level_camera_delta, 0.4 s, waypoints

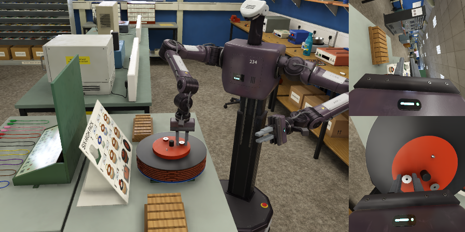R 48 710 1179, 0 100 0, -100 0 1, 29. L 328 538 941, -85 7 -52, -19 -96 19, 16. Base. Camera 1680, 1 44 90, 100 -2 0

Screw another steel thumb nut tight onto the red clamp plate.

R499499501500402500511 L500500501 B500500500
